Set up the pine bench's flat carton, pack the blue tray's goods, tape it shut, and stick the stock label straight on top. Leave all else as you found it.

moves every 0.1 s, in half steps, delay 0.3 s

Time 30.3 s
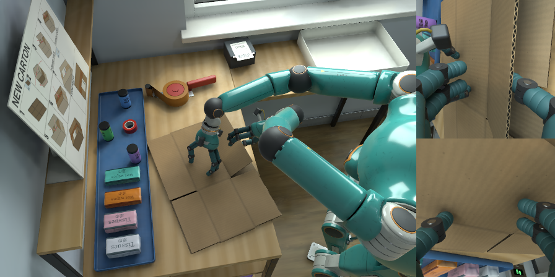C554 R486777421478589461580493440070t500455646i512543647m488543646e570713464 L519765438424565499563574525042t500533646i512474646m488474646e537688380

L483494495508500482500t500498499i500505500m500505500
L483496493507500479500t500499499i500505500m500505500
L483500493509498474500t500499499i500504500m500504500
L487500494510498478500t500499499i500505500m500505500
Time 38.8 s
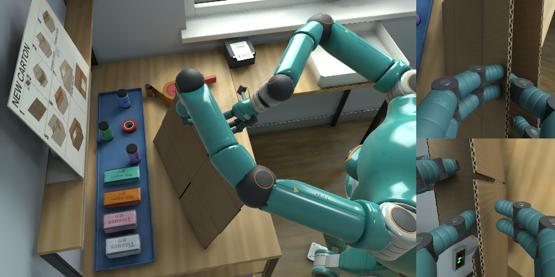C554 R502716416430571496568568528017t500483646i512516647m488518646e582677482 L484712423499596529592490537000t500525644i512511640m488510641e521673343

Rt500505500i500495500m500496500
Rt500505500i500495500m500496500
Rt500505500i500495500m500496500
Rt500503500i500495500m500496500
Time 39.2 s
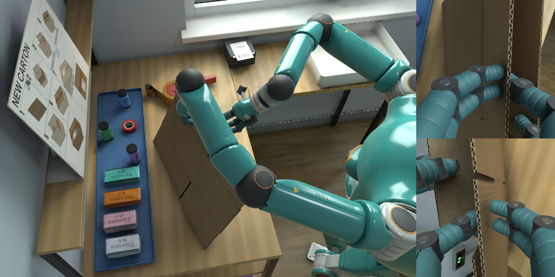C554 R502716416430571496568568528006t500489646i512511647m488514646e582677482 L484712423499596529592490537000t500525644i512511640m488510641e521673343

Rt500500499i500500499m500495500
Rt500506497i500495498m500497499
Rt500517491i500488494m500490495
Rt500526485i500481490m500484491
Rt500527484i500479489m500481490
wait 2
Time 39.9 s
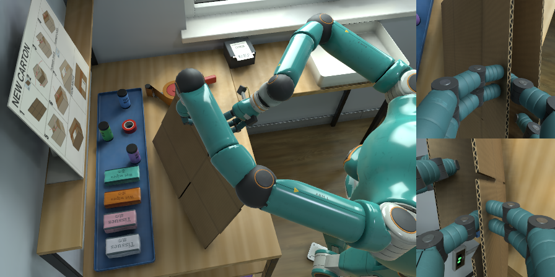C554 R502716416430571496568568528000t500493645i512507646m488509646e582677482 L484712423499596529592490537000t500525644i512511640m488510641e521673343

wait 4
R509478504506504487500 L485476485501502498500
R520456509510506472500 L469452467502504496500
R528446512513506466500 L463446454502504496500
R528454521513506466500 L465458450500506496500i500511493
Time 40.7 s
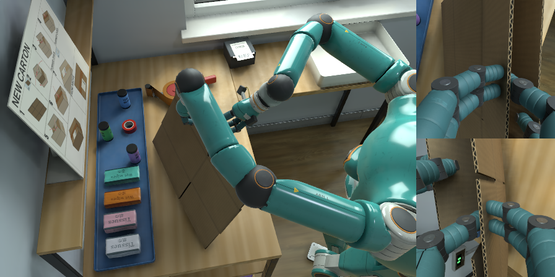C554 R502716416431572497569567528000t500493645i512507646m488509646e582677482 L484711423499596529592490537000t500525644i512511640m488510640e521673343

R533458534513506466500 L465474441500506496500
R537466545512508468500 L469490432500508496500i500513491m500511492
R541476557509508474500m500479490 L482502422499508497500
R540482568507508479500e525482522 L494506419500508500500
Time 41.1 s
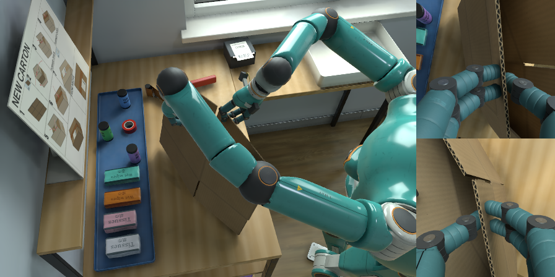C554 R510705421454588508586542530000t500493645i512506646m488511646e581666475 L475700412504595531593486533000t500525644i512508642m488512640e522669343

R533490573506508487500 L513508420499508502500i500515491m500511493
R525496574503508493500 L526506424498506504500
R505498568 L531504433498504504500
R484500563501502498500 L533502438t500480493i500516490m500511492
